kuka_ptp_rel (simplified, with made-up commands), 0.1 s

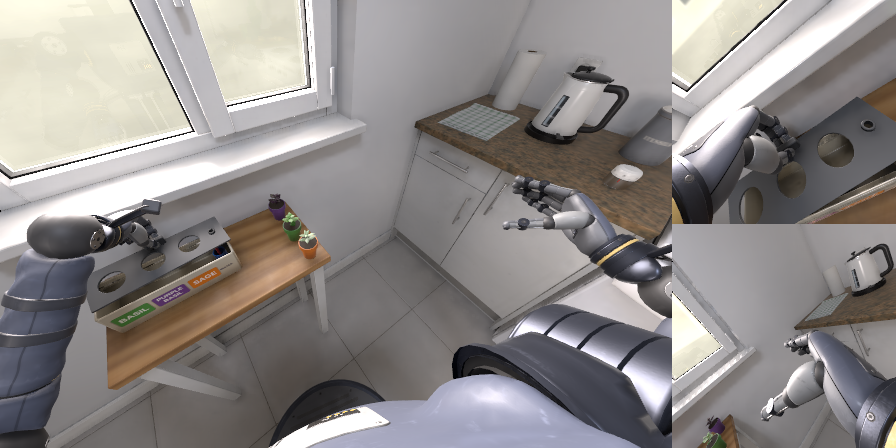R joints -44 19 76 135 101 -45 36, 307 -464 295, 78 56 -26, 61 -76 20, 96, tips 15 -12 123, 21 106 124, 4 106 125, -13 107 122, -28 104 102. L joints 33 35 -19 112 22 -91 41, 586 279 155, 14 -4 -99, -96 -26 -13, 7, tips 17 -38 123, 21 -60 124, 4 -59 122, -10 -40 66, -21 -39 60. Torso joints 661. Base. Camera 124 -26 590, 63 -23 -74, -34 -94 0

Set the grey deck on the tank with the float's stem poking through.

L: PTP_REL {A1 -0.34, A2 0.03, A3 0.04, A4 -0.26, A5 -0.23, A6 0.47, A7 0.06}
L: GRIP(0.0)
